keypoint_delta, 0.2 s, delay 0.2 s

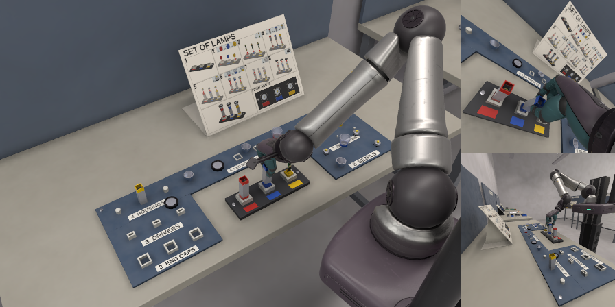R 76 874 816, 3 100 8, -41 -6 91, 5, tips 16 34 124, 16 63 125, 6 45 63, -10 43 56, -22 41 51. Camera 962, -2 70 71, 100 3 0

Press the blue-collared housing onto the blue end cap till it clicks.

R499505503504499502502501489t502525489i504475490m500500501r500500499l501500500
